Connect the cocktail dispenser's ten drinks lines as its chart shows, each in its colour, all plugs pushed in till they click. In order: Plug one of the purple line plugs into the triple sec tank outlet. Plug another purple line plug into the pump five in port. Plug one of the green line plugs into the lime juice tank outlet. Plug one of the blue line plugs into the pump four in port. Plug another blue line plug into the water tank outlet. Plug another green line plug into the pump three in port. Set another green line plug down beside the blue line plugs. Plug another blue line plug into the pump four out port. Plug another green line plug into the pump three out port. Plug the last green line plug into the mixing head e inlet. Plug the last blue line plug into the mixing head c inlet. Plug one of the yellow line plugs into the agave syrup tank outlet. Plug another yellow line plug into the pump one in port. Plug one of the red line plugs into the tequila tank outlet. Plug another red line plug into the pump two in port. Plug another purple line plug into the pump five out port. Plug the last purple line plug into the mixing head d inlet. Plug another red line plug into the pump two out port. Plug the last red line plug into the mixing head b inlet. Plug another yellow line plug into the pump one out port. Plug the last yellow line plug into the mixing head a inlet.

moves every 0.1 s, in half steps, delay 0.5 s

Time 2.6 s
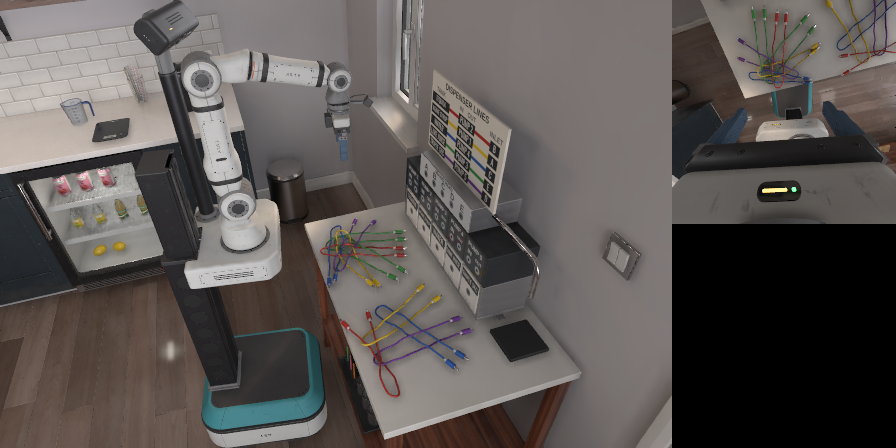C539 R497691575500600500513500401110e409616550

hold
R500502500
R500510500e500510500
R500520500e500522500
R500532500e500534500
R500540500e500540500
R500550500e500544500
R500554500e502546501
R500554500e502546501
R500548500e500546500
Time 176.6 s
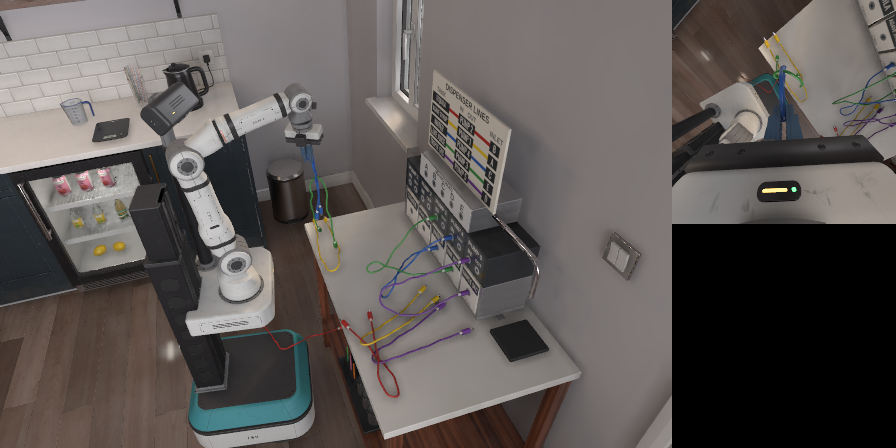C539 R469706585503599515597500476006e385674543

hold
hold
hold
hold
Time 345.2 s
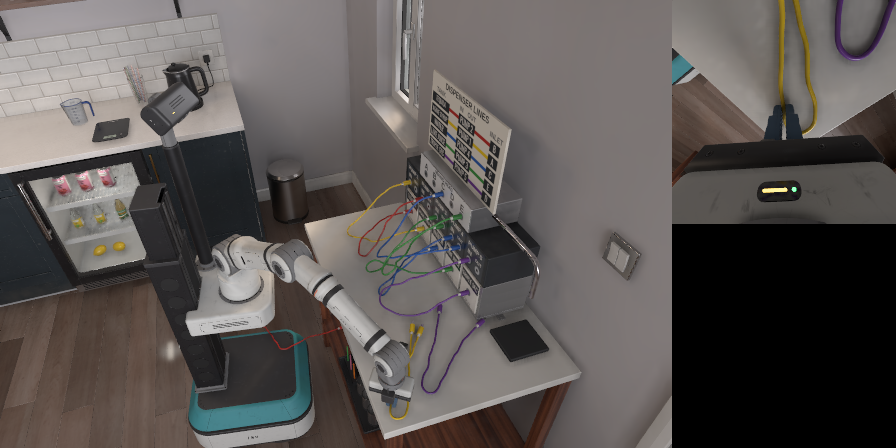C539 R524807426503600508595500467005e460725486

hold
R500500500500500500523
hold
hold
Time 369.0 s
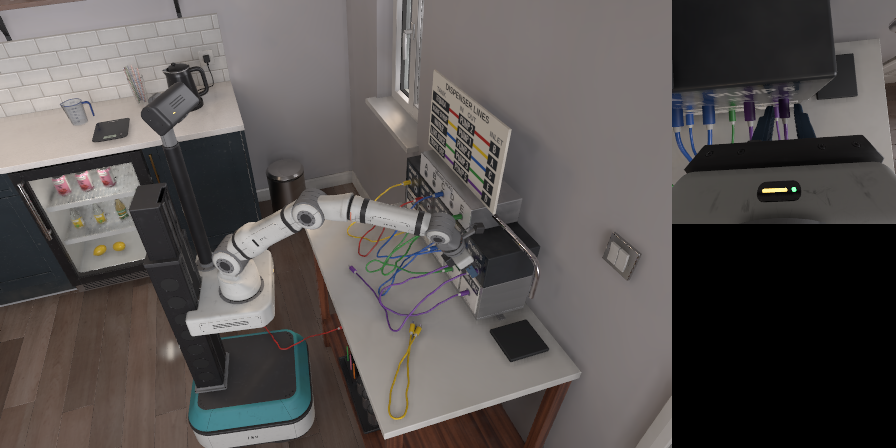C539 R590759504549586514528499404028e473710526

R384438546499442502500
R382438545502440501500
R382440545502440501500
R380462544501440503500
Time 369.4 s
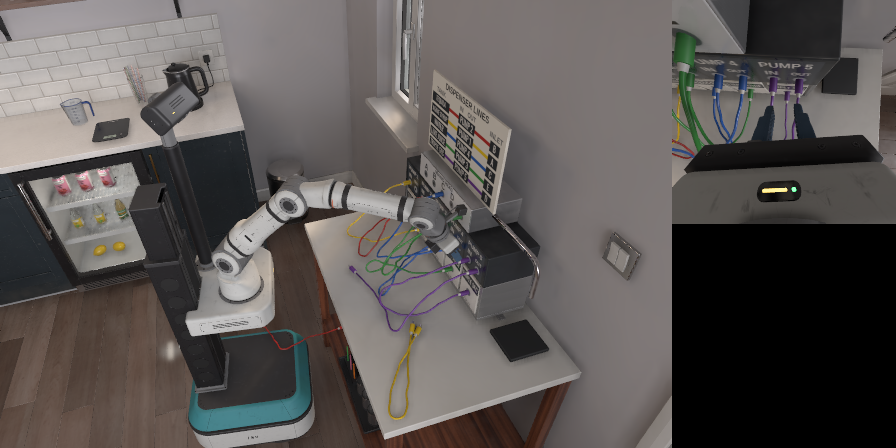C539 R575744507546586523546500411028e463699526

R376496547499440502500
R381536542501442503500
R391568537501446503500
R402588534501450503500
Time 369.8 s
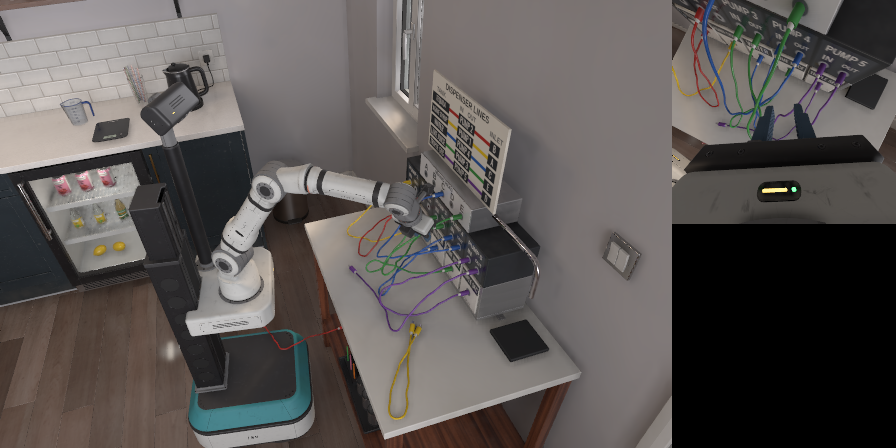C539 R551732517533586539577499436028e448688529

R405594533499452502500
R403594532499452502500
R404592530499454502500
R404592530499454502500
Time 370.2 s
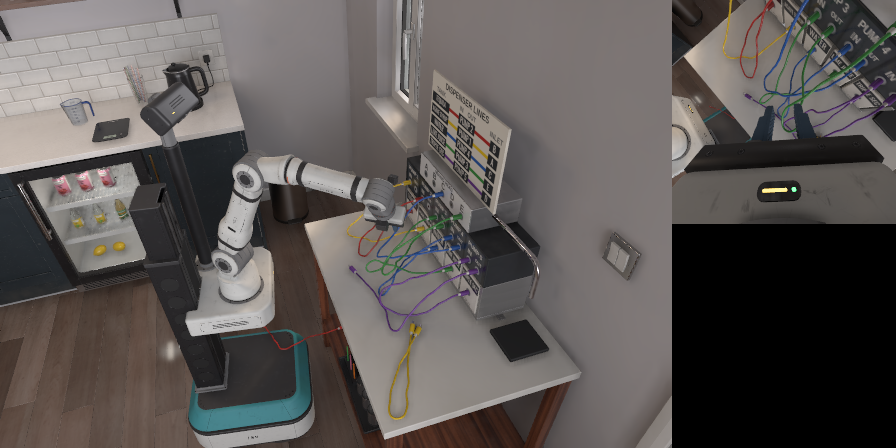C539 R528733525516586548595499470028e435681534

R404592530500454500500
R404592530500454500500
R406592527500454500500
R441588531499458502500
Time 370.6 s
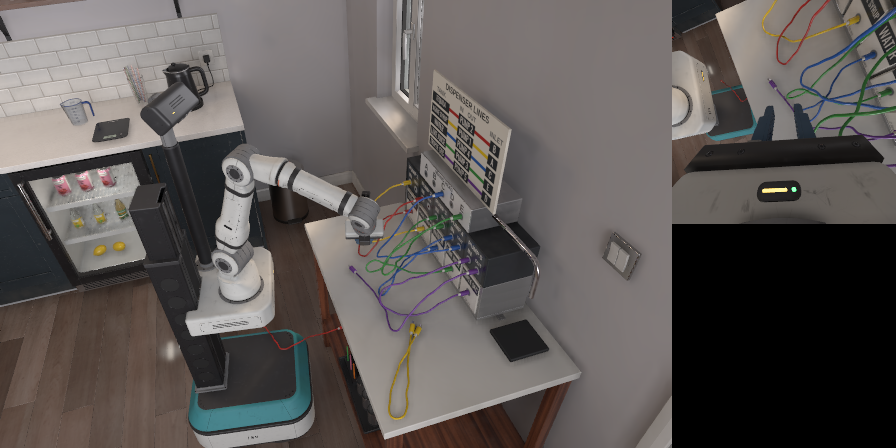C539 R509752532499586551600500503028e427678537

R495584536499468502500
R553574540499480502500
R587556536
R593538531
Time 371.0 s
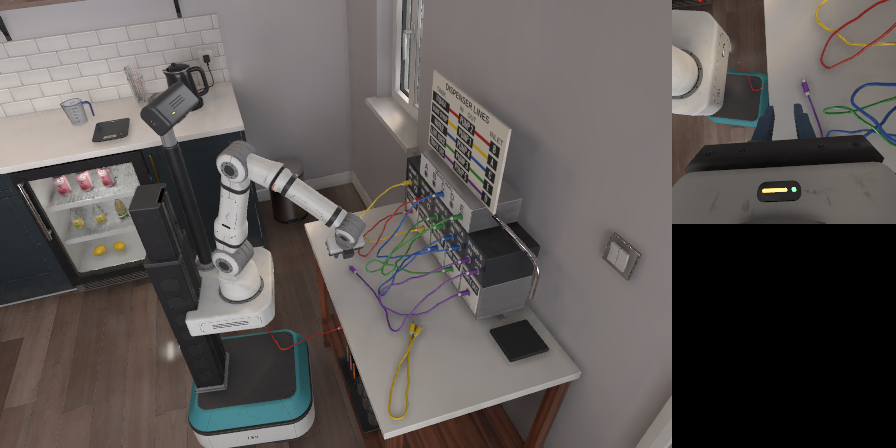C539 R490770538483586548594500534028e423677540

R581526524
R553516517
R526506508
R508500502
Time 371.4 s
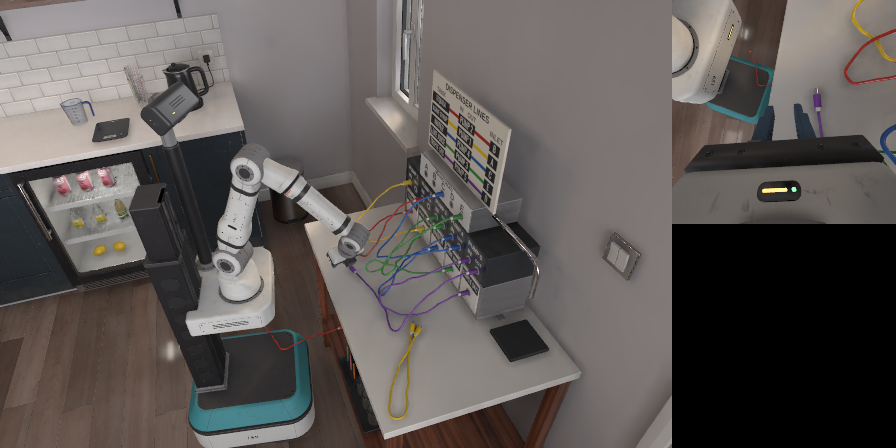C539 R491786546473586543585501552028e432679540

hold
hold
hold
R495524513503498499500
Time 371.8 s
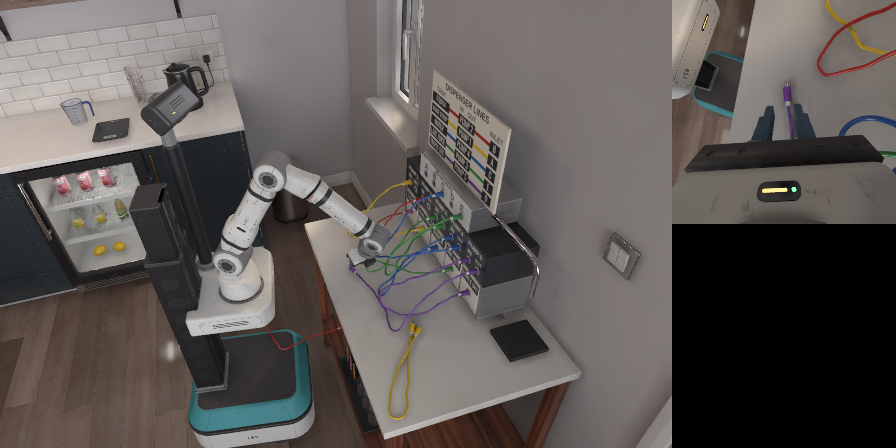C539 R505791550473586543585501552028e447686540

R491550525504498500500
R487562531
R485552526
R484542523
R490532517
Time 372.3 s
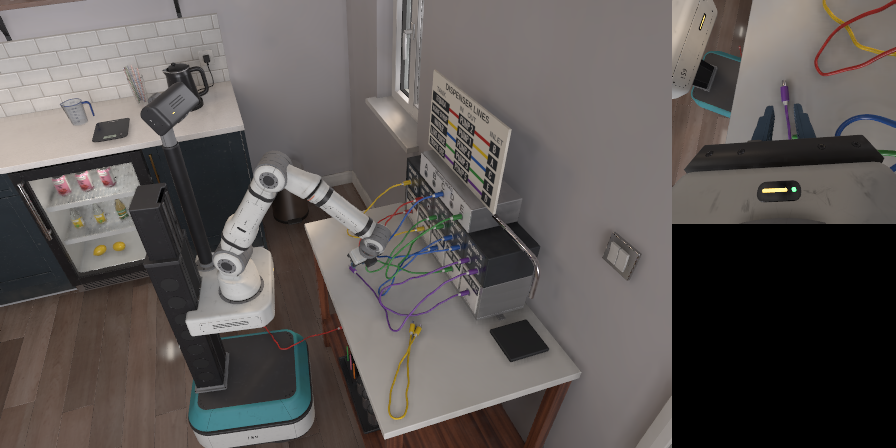C539 R506791550473586543585500552028e447686540

R495518509
hold
hold
hold
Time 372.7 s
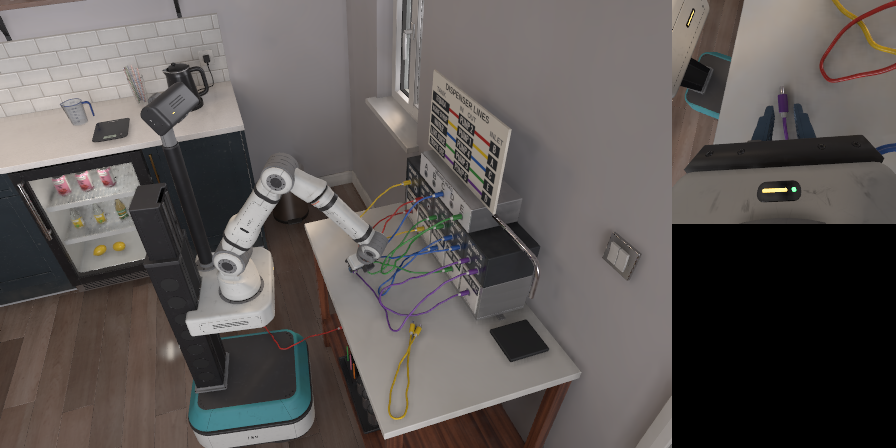C539 R503803556473585544585500553028e452689541

hold
hold
R500500500500498500472
hold
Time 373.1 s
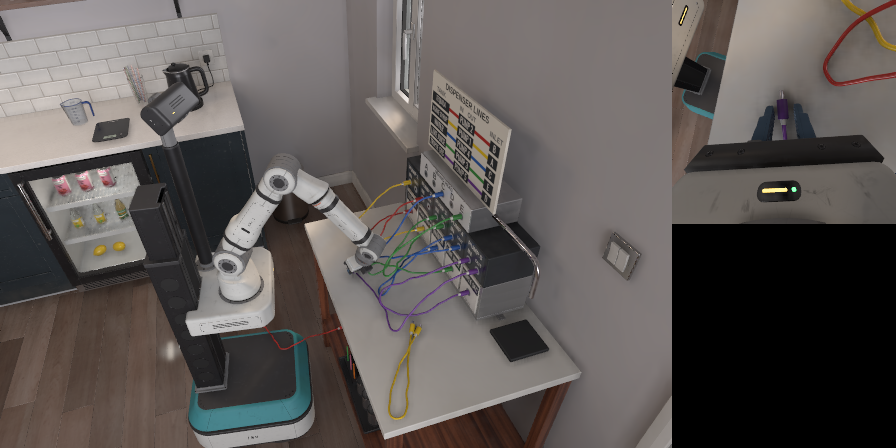C539 R502806557473585544585500553028e453690541

R499500502500500500500
hold
hold
hold
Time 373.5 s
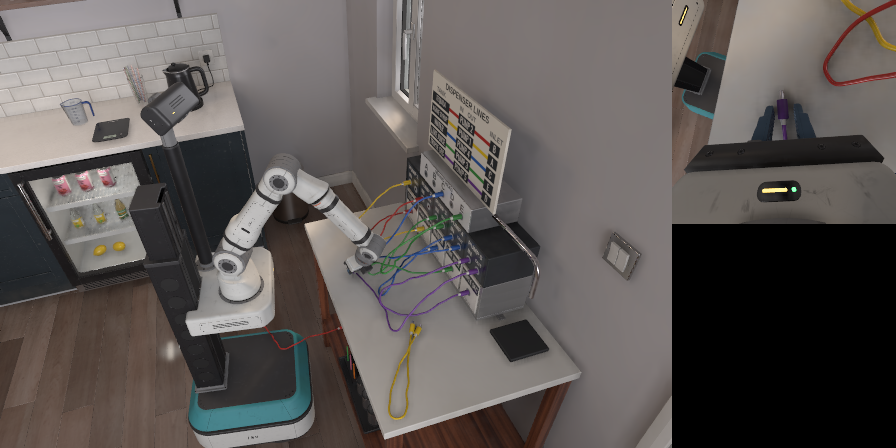C539 R502806557473585544585500553028e453690541

R501496498
R504476489
R511450476
R501424466
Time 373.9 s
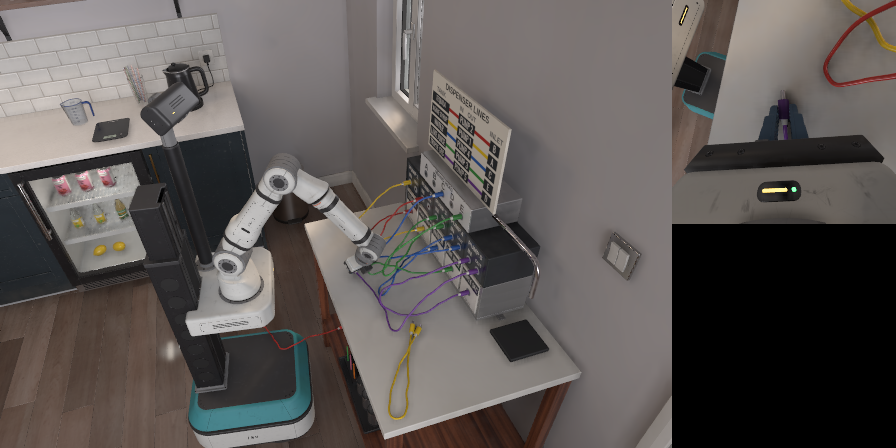C539 R502806557473585544585500553015e453690541

R484410463
R457408466
R441412471
R436414470500506500500
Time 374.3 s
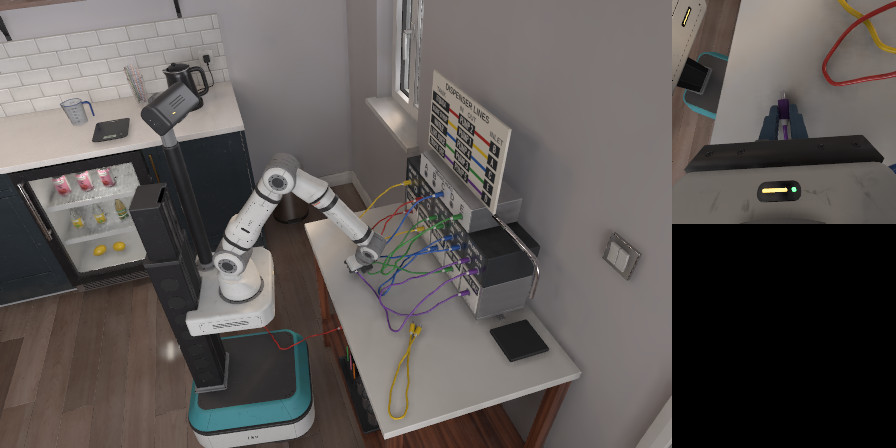C539 R502803556473585544585500553015e453689541

R444414465499514502500
R469420454499532502500
R496430447499552502500
R523440444497564501500
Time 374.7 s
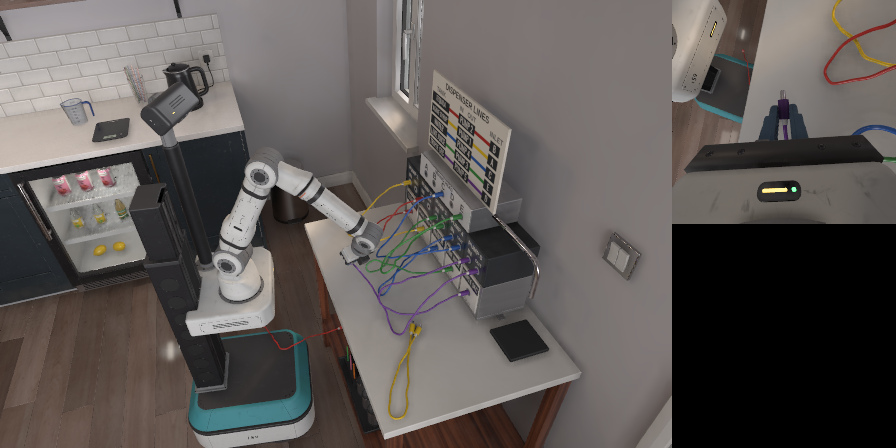C539 R498786549473586544585499553015e442683540

R539446449497566501500
R559446469497562501500
R578444492498560499500
R592444512498556499500
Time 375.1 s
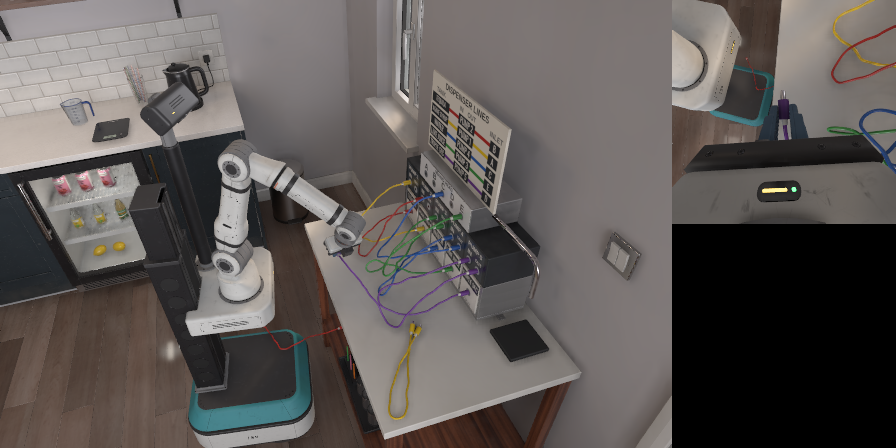C539 R489769542480586547592499539015e424677541

R599444520501552498500
R600444523501552498500
R599442525501552498500
R599442525501552498500
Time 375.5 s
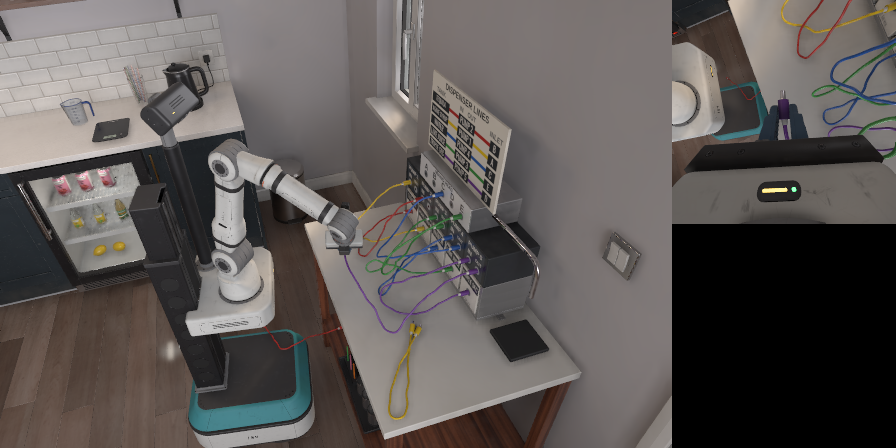C539 R498758533502586550600500496015e418675541

R600444523501550498500
R603450522501552498500
R604456523501554498500
R608468525501556498500
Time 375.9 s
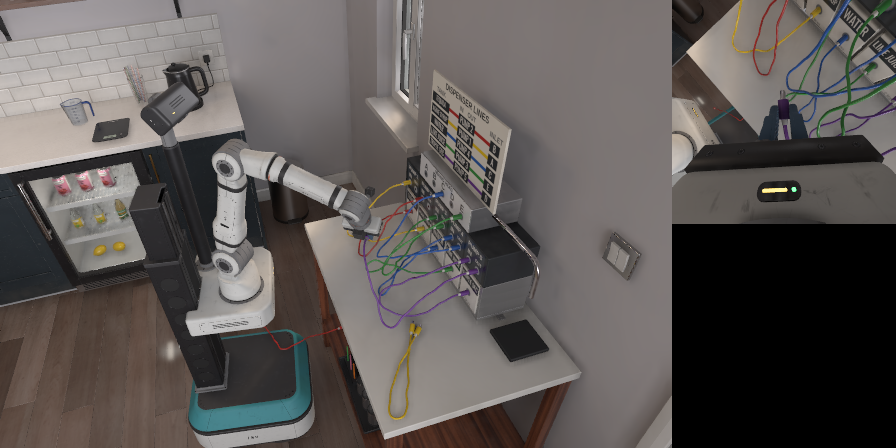C539 R517747537520587546592500460015e420676541

R611476524499556497500
R611484524498556499500
R607490522498552499500
R592502521499538497500
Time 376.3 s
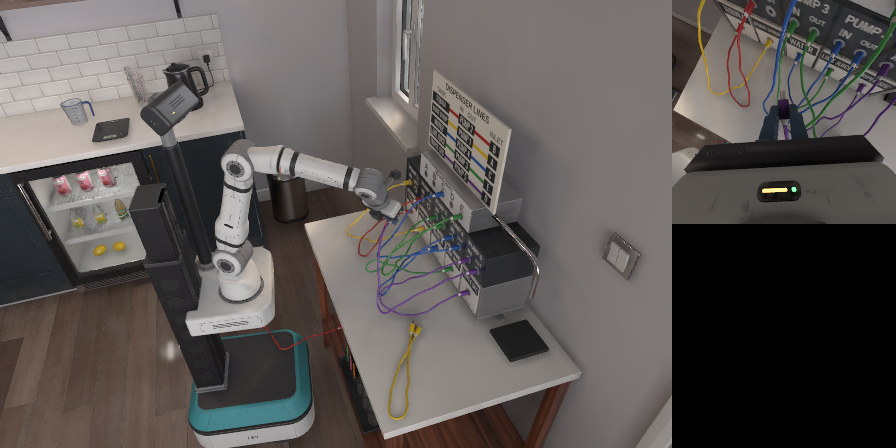C539 R537736541535586536572500430015e426677542

R571510518499520497500
R542510511501508498500
R519506507
R503502502
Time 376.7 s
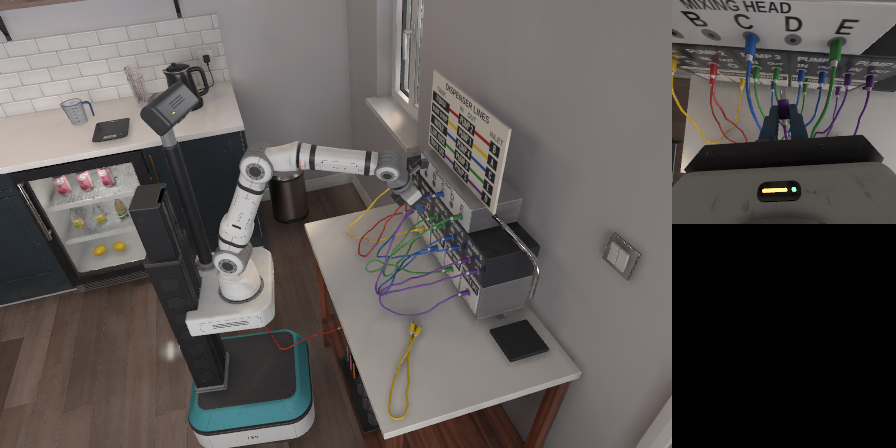C539 R559731546546586521540500408015e437681544

hold
hold
R501500498
hold
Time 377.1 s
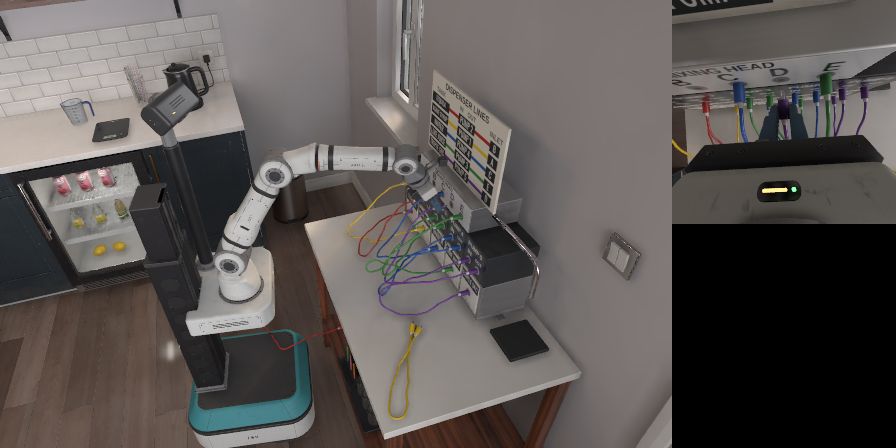C539 R571733548549586514527500404015e449687546

R504498500
R511496504
R515496506
R515502506
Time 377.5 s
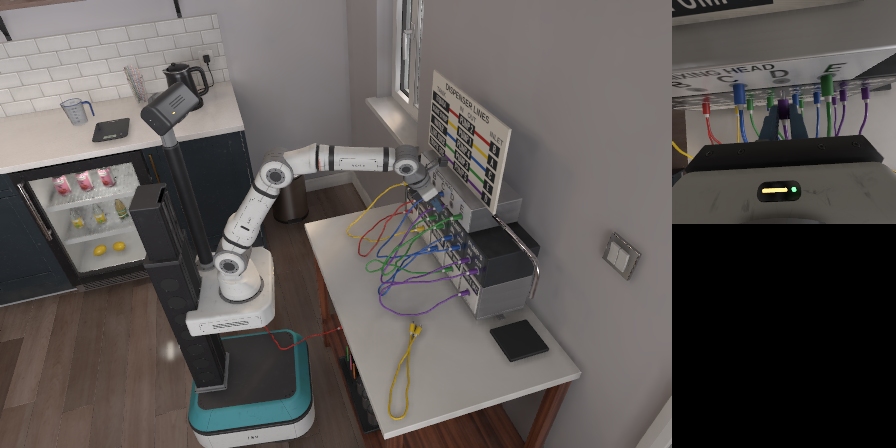C539 R572733549549586514527500404015e450687546

R514504504
R512504503
R516502505
R520502505
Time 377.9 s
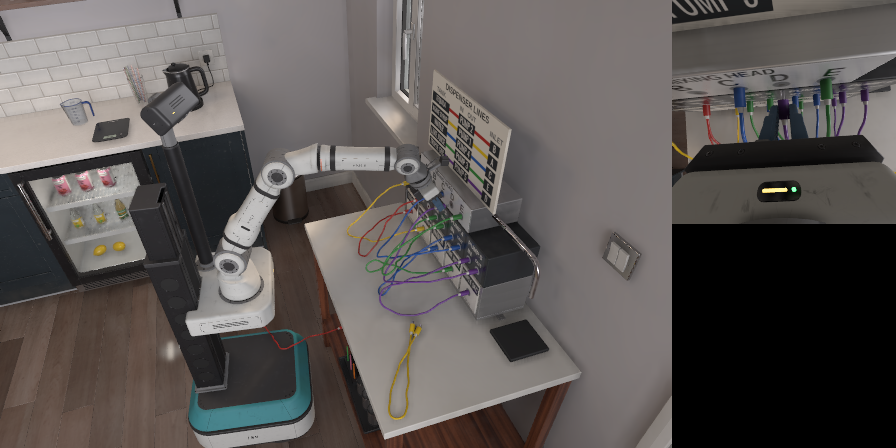C539 R573732549549586514527500404015e451688546

R526502508
R526502508
R527502509
hold
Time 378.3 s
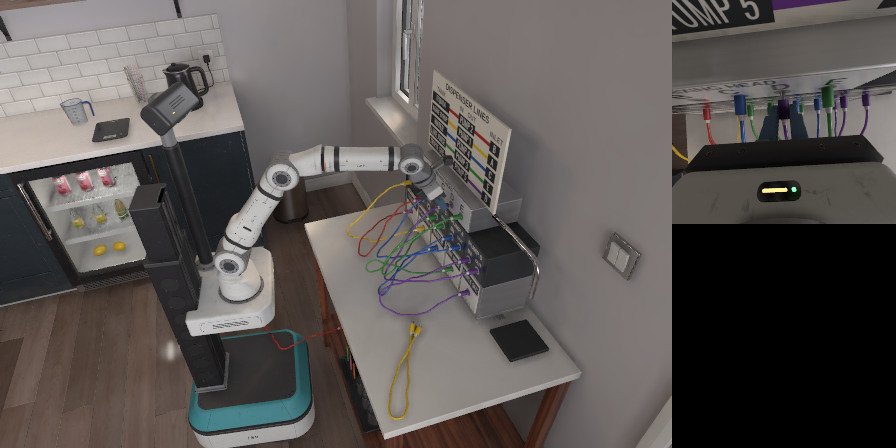C539 R575733550549586515528500404015e454690547

R514502504
R503502502
R500502500
hold
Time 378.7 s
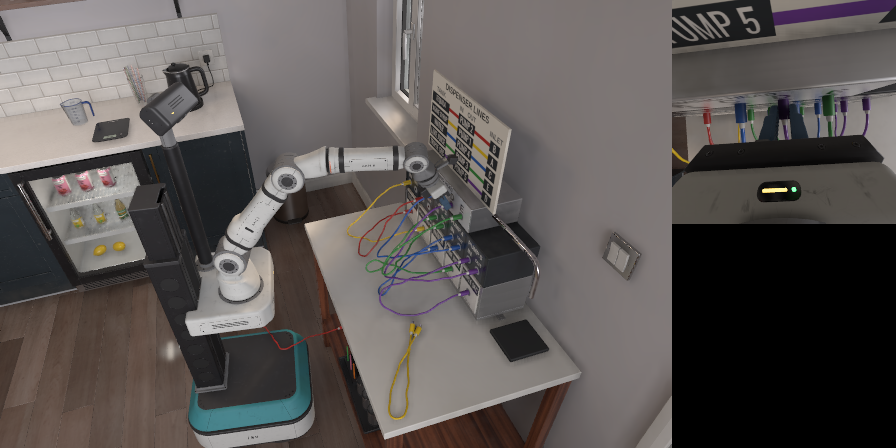C539 R578733551548587514528500404015e458692547

R500500500
hold
hold
R500500500500500500513
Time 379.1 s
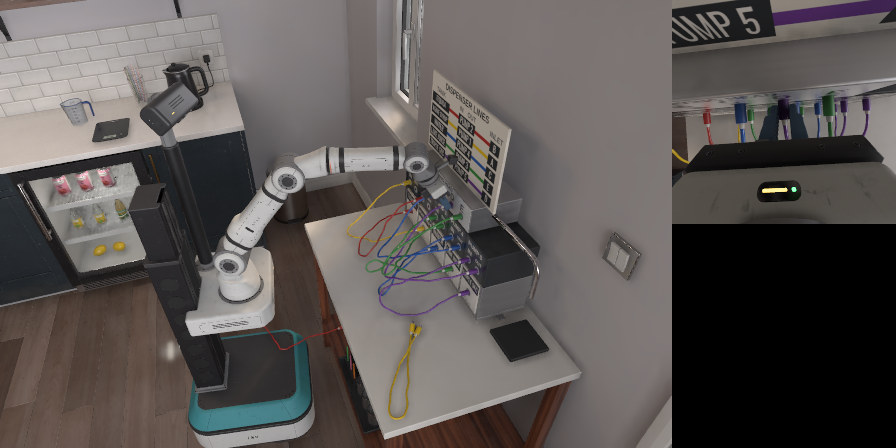C539 R578733551549586514528500404015e458692547

hold
hold
hold
R496492500
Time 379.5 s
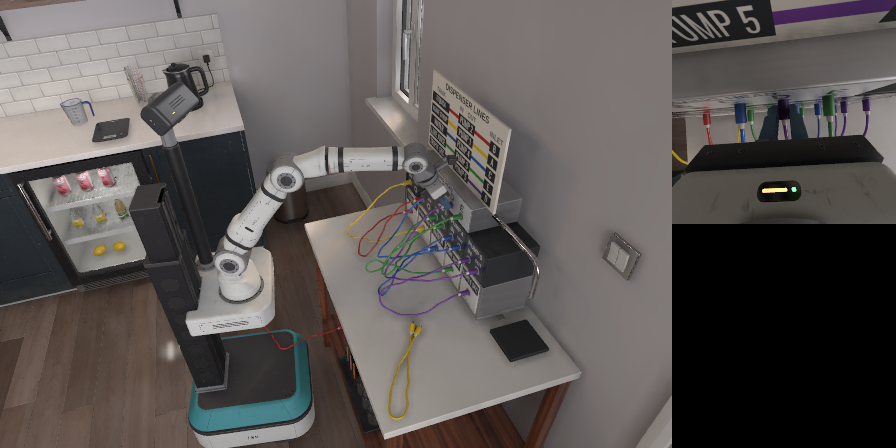C539 R578733551549586514528500404015e457692547

R484466495
R464442498
R440434521500496500500
R419446553500490500500
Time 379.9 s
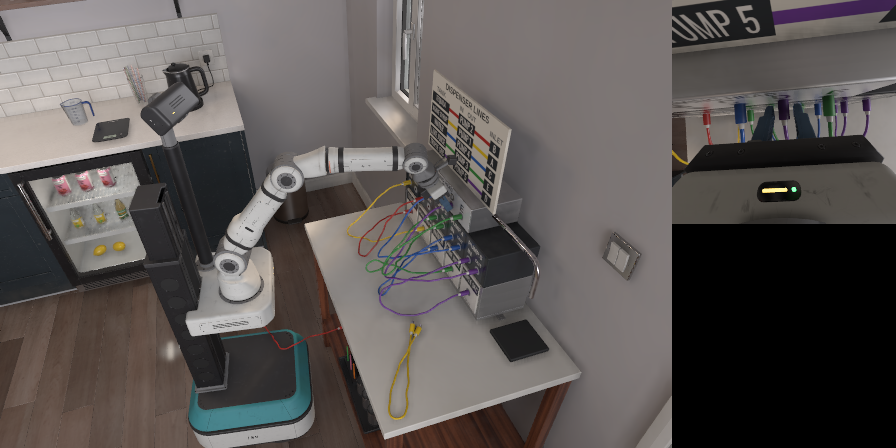C539 R578733550549586514528500404028e457692547

R408460579500488500500
R404472590500486500500
R404478595500486500500
R404478595500486500500
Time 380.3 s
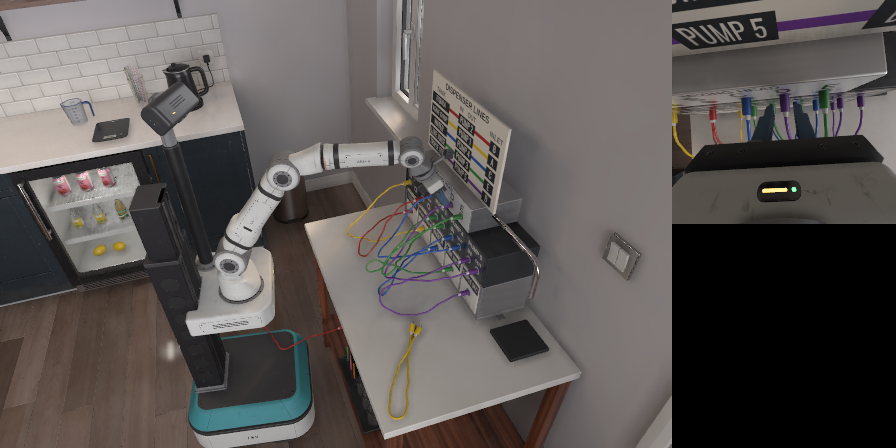C539 R574726550549586514528500404028e454690547

R404478595500486500500
R404478595500486500500
R404478595500484500500
R404478595501484503500
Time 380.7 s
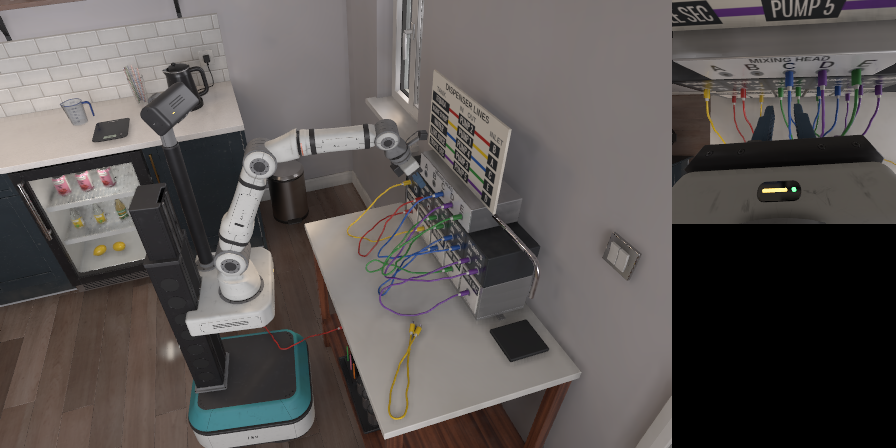C539 R556718566548586519536500407028e438681551

R402482594501484503500
R401486595501484503500
R401492595499484502500
R400496594498482503500
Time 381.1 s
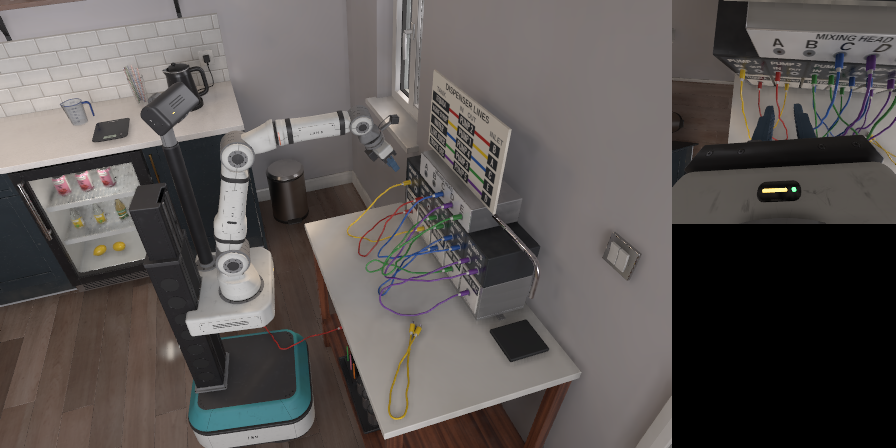C539 R537714585547585523544499410028e421676553

R401504593498480503500
R399508592497478505500
R397518591496478507500
R397524591496476507500
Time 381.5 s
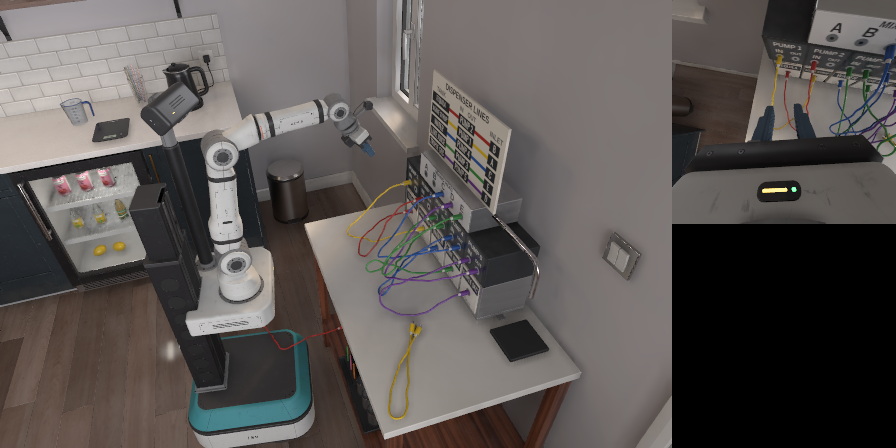C539 R517711604544586527554500416028e408674553

R396528588496474507500
R396532585493474508500
R397538584492474509500
R395540583492474509500
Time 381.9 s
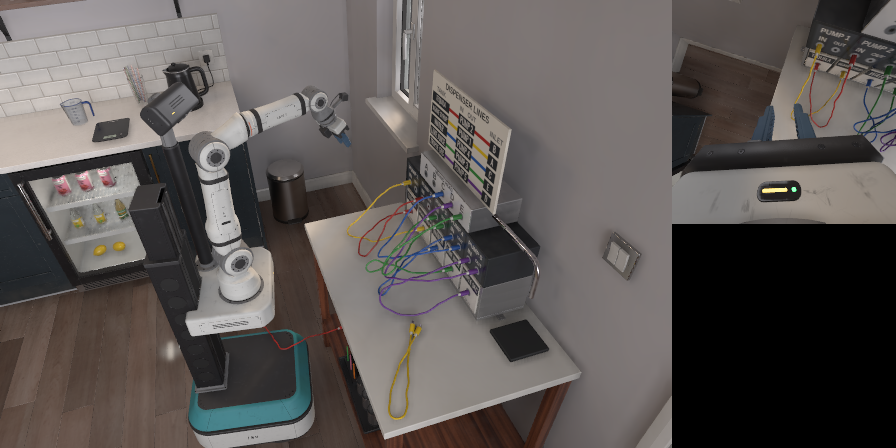C539 R497712623538587531565499424028e401673551

R395544578492474509500
R393550570491474508500
R392560563489474507500
R391566553489476507500
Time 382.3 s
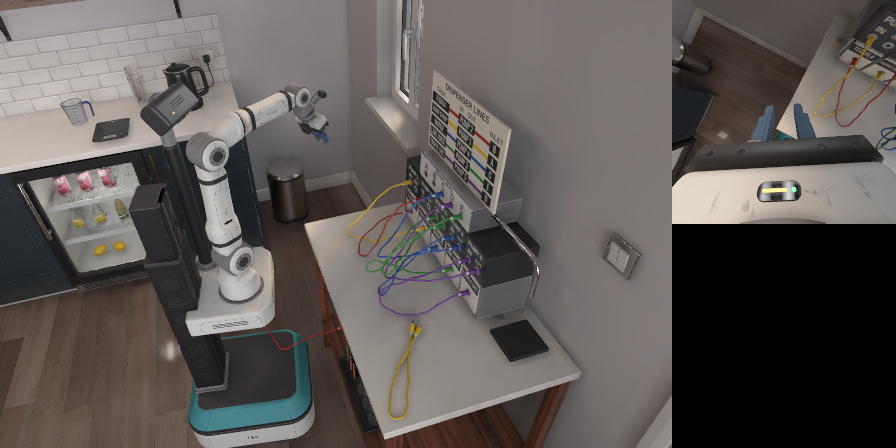C539 R477717640529590532576499436028e400673550

R392572544489476507500
R392578535487478506500
R393584526487478506500
R395588518484480507500
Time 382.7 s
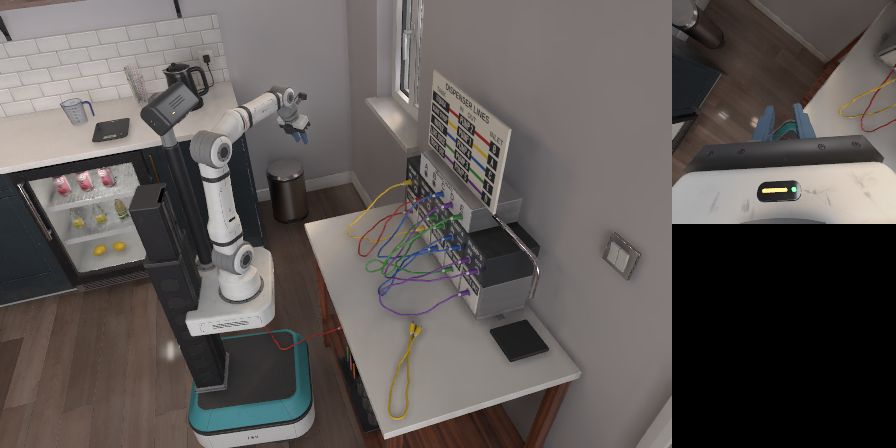C539 R456727655518593531587499450028e402673554

R397590510484480507500
R400594505485482505500
R405598501485482505500
R410602497484484504500
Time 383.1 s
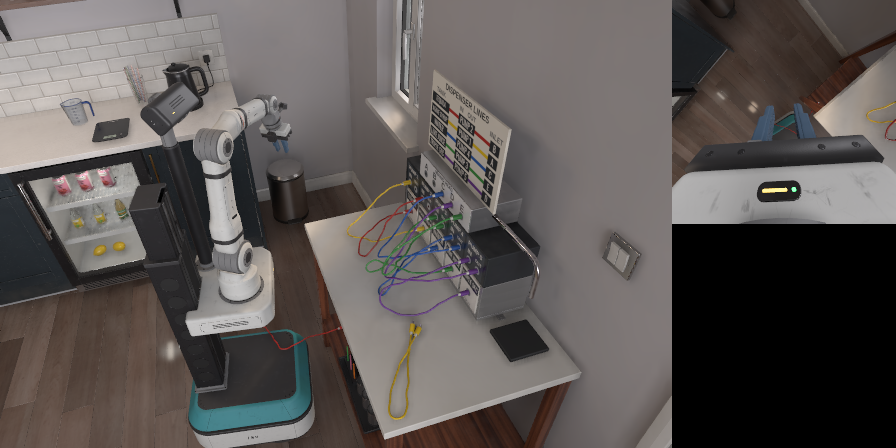C539 R434741664511596525593499464028e402674560

R418608494481486505500
R425612489482488503500
R435616485482490503500
R444620481482492503500
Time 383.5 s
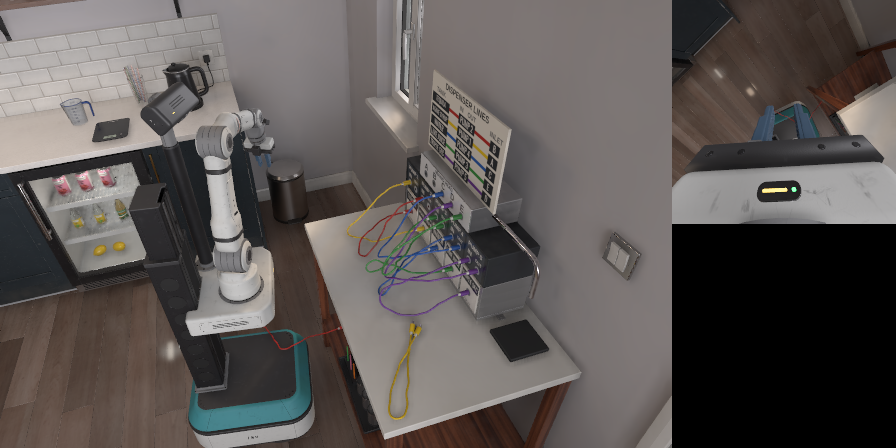C539 R414760666505599516597499477028e401675567

R456624477479494504500
R465626473480496502500
R474628469480498502500
R480630467482500503500
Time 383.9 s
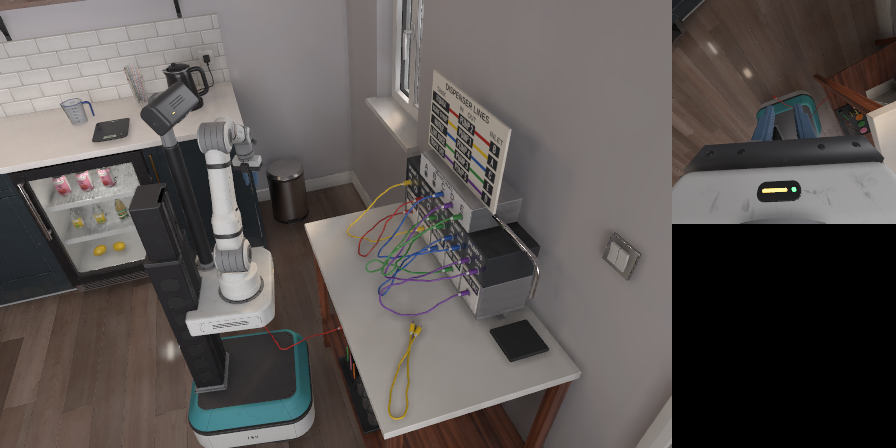C539 R397781664501600503599499486028e398678579

R486630469482500503500
R486628469482502503500
R487628470483502502500
R490628469483502502500
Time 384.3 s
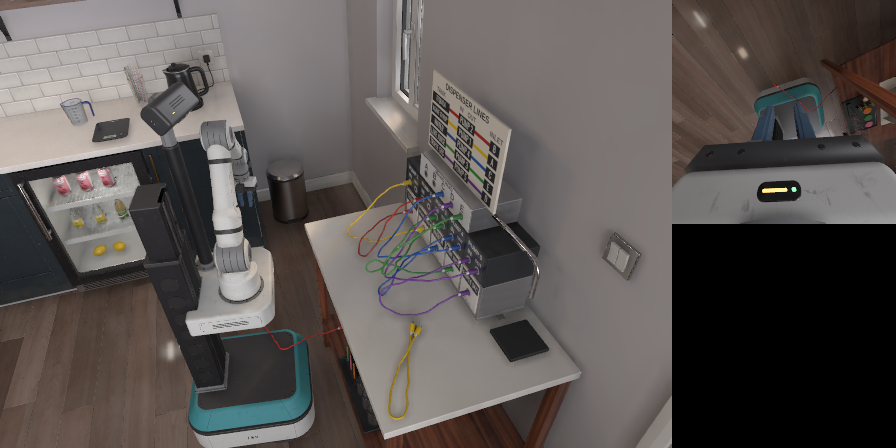C539 R389807660500599489599499490028e395684595

R492630470483502502500
R492628470483502502500
R495628469483502502500
R495628469485502503500
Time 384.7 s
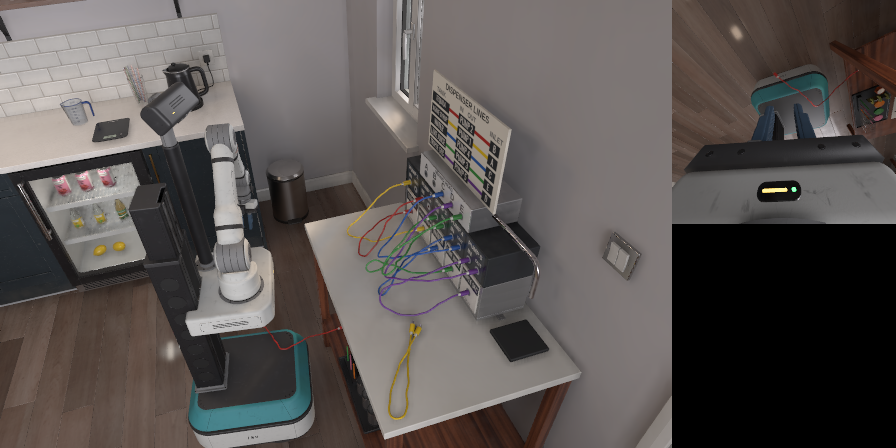C539 R385833653497597476599500489028e392697613

R496624470485504503500
R499612474487504502500
R499590478490504501500
R499566486492502502500
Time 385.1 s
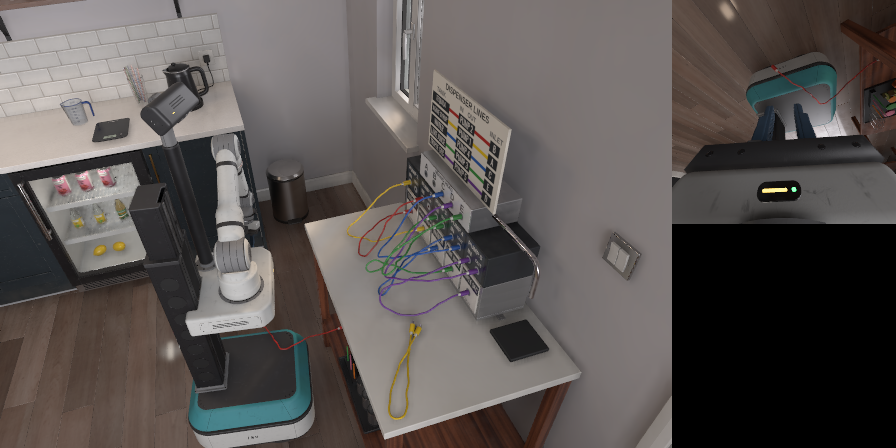C539 R384859647496593464599499488028e389715630

R498538492
hold
R500502500
hold
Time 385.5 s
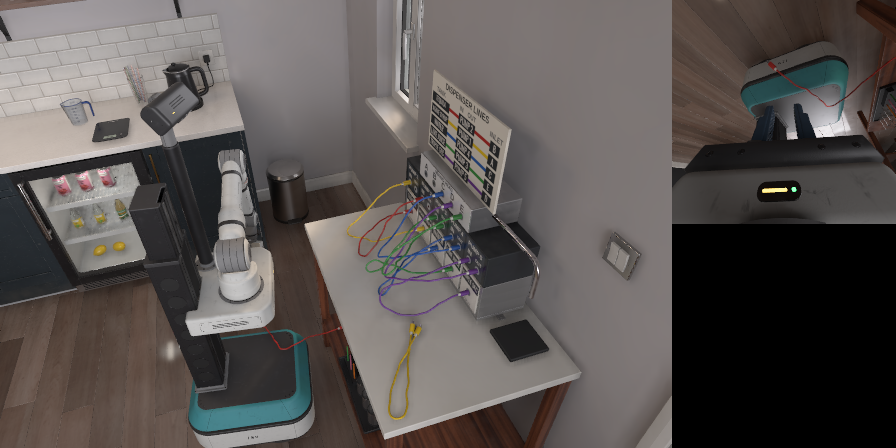C539 R383883642494589455599500486028e388738643

hold
hold
R498516496504490505500
R495534493509480512500
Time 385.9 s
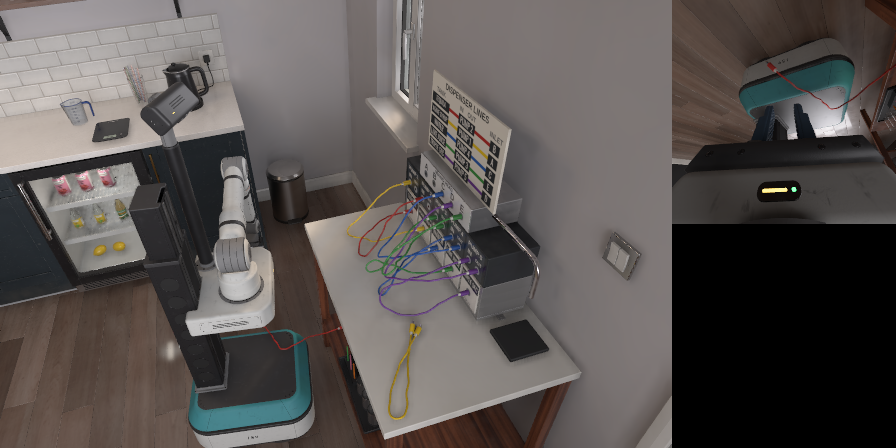C539 R383890640493588452599500485028e388748646

R493548489512472516500
R490550490512470519500
R490550490511468520500
R491550488510468522500
R491550488508468523500
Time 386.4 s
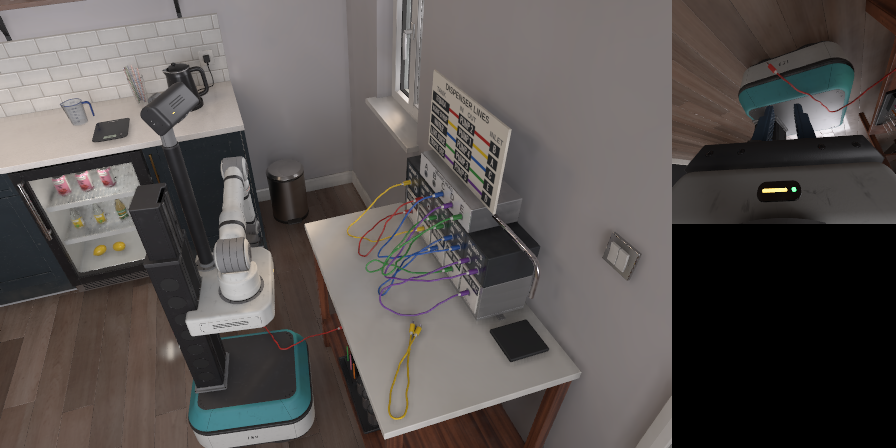C539 R382892640493588454599502489028e388749646

R489552487507468525500
R488556484505468524500
R487562479503468523500
R484574472501470522500
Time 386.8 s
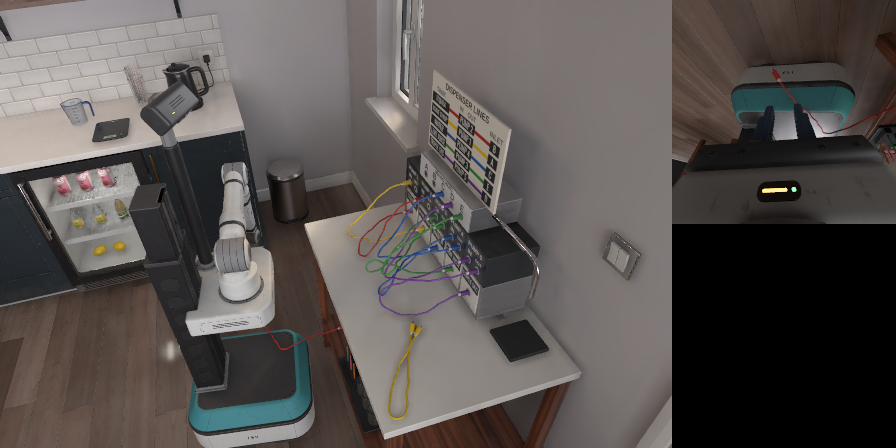C539 R381902638490591459598516511028e387756647

R482582467501474519500
R485578466500484512500
R488562472501492505500
R493536484
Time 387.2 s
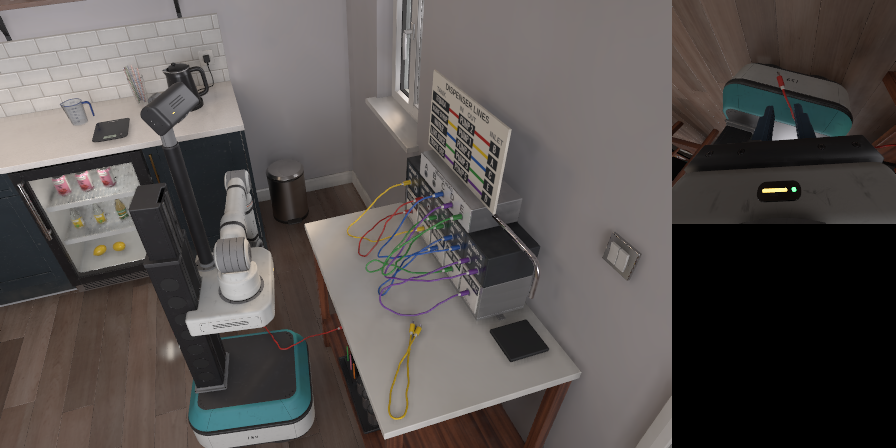C539 R378913635485590460589530533028e388766649

R497514494
R498502499500500500500
hold
R500500500
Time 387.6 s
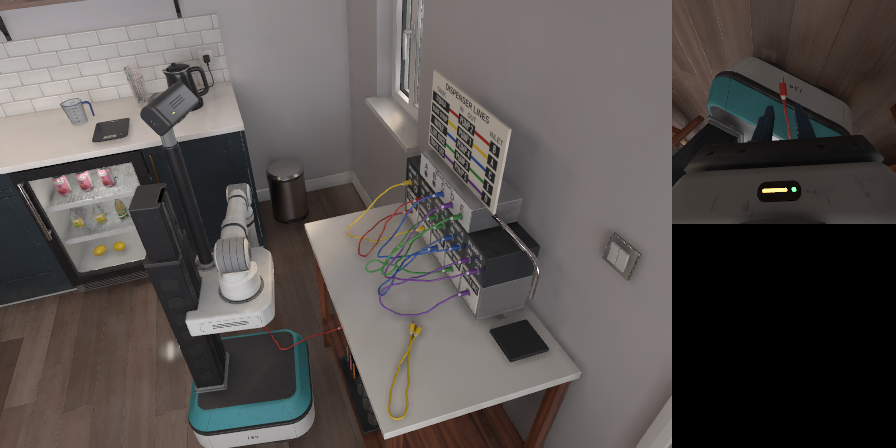C539 R375928629481589457580539546028e386782648

hold
hold
R495526485
R488554472
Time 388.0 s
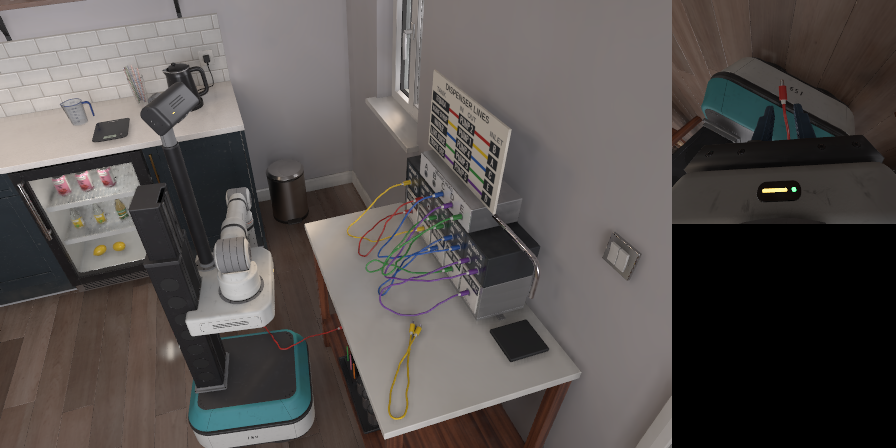C539 R374932627481589458579539547028e385786648

R486568464
R487560470
R489548475
R492536482
R496520491
hold
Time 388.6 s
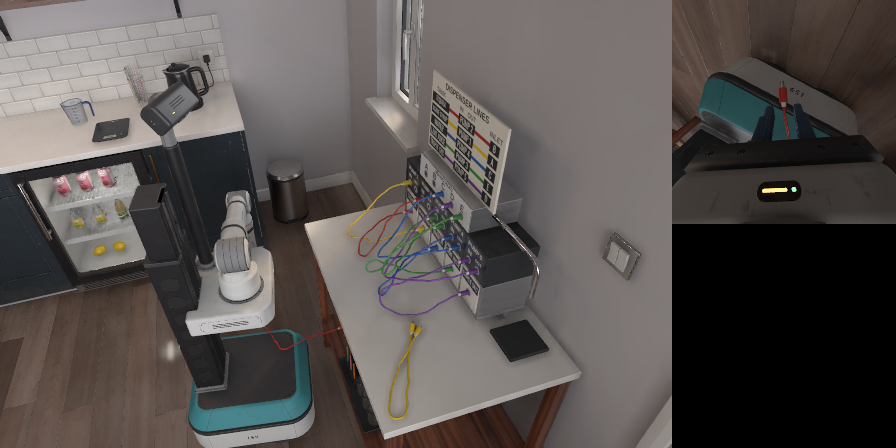C539 R373937624481589457579539547028e384792647

hold
hold
R499504497
R499508495
